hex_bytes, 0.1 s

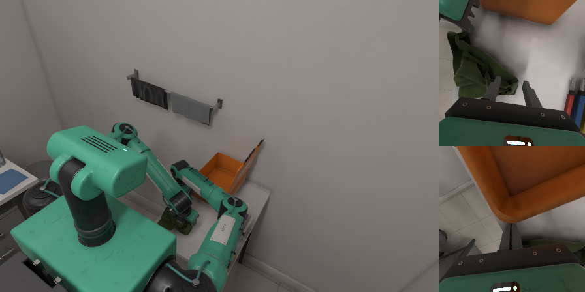R -97 1048 889, 0 100 1, 73 0 -69, 2. L -38 1003 723, 15 95 29, 88 1 -48, 49. Base. Camera 1063, 6 61 79, 99 -10 0

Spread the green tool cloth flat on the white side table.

800800800800800800F917AC7E17FB8037A680194B800800800
